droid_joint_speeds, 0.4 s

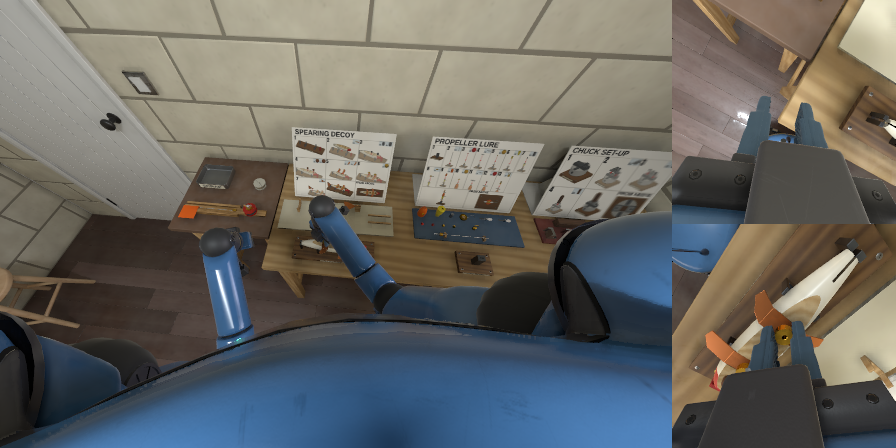R joints -27 11 94 0 -105 -101, 454 -21 94, 0 0 -100, 78 63 0, 18. L joints 6 -9 124 0 -91 0, 456 254 158, 42 4 -91, 10 -99 0, 28. Torso joints 775. Camera 95 -10 863, 48 -7 -87, -15 -99 0

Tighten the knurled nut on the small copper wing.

[0.00, 0.00, 0.01, 0.00, 0.00, 2.23, 1.00, 0.00, 0.00, 0.00, 0.00, 0.00, 0.00, 0.70, 0.000]
